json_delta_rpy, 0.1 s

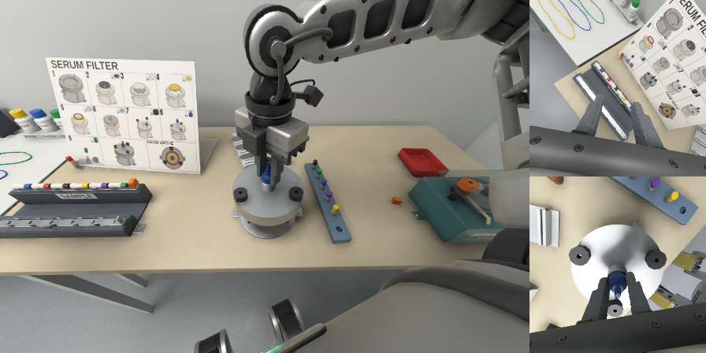R 339 -127 139, -1 0 -100, -90 -43 0, 25. L 460 312 315, 56 12 -82, 32 -94 8, 40. Base. Head -22 46. Camera 115 -30 384, 65 -26 -72, -37 -93 0

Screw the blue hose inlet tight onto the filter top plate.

{"right": {"grip": 0.00}}
